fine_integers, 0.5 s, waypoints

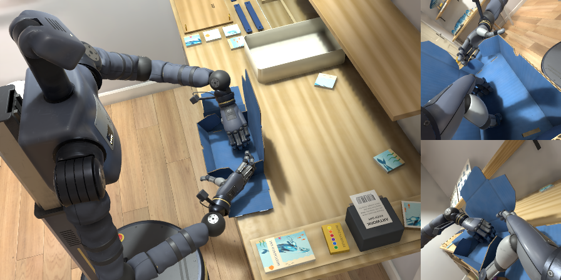R 423 0 854, -9 98 -17, 96 13 25, 96, tips 15 -36 106, 21 129 107, 4 130 108, -11 131 104, -31 125 83. L 483 136 798, 9 -1 -100, -4 100 -1, 55, tips 15 -11 124, 21 -82 125, 4 -82 126, -13 -83 121, -27 -84 109. Base. Camera 350 -924 2030, 3 66 -75, 97 -19 -13
42332,19,85444,-11074,-15754,-12323,9600,1496,-3643,10592,2103,12946,10682,402,13023,10788,-1140,13122,10395,-3074,12519,8317,48350,13622,79760,-554,30464,-182,5542,1508,-1142,12393,2110,-8156,12532,412,-8210,12571,-1260,-8263,12104,-2737,-8424,10900,0,0,0

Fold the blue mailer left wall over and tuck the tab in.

43565,624,84800,-11278,-15901,-13610,9600,1489,-3641,10587,2097,12950,10676,405,13025,10781,-1556,12913,10606,-3068,12554,8283,48334,13631,78567,-576,30530,-30,5287,1511,-1649,12396,2069,-8620,12615,408,-8207,12575,-1257,-8267,12100,-2693,-8412,10982,0,0,0
